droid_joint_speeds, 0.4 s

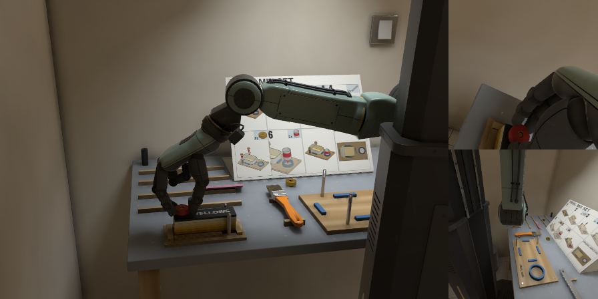R joints -97 -2 102 1 -63 2, -3 484 73, -3 -1 -100, -9 100 0, 21, tips 19 35 149, 31 75 150, 8 75 150, -13 52 68. Torso joints 824. Base. Camera -764 297 472, 93 12 -33, 13 -99 1

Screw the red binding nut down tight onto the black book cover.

[-0.34, 0.04, -0.04, -0.84, -0.26, 1.46, 0.94, 0.000, 0.000, 0.000, 0.000, 0.000, 0.000, 0.000, 0.000, 0.000, 0.000, 0.000, 0.000, 0.000, 0.000, 0.000, 0.000]
